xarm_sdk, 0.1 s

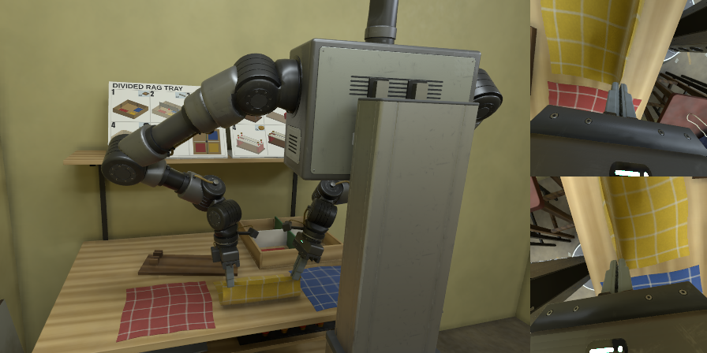R 250 90 88, -4 34 -94, 99 11 0, 2. L 229 291 87, 2 -10 -99, -99 -10 -1, 2. Base. Camera -693 373 614, 96 -18 -22, -17 -98 4
right.set_servo_cartesian([250.4, 90.1, 88.1, 180.0, -20.0, 96.3])
right.set_gripper_position(16)
left.set_servo_cartesian([229.1, 291.3, 87.5, -179.6, -5.8, -84.2])
left.set_gripper_position(17)
base.move(0.0, 0.0, 0.0)

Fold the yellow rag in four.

right.set_servo_cartesian([293.7, 95.2, 94.1, 180.0, -19.8, 96.3])
right.set_gripper_position(0)
left.set_servo_cartesian([272.2, 295.3, 93.4, -179.8, -5.6, -84.2])
left.set_gripper_position(3)
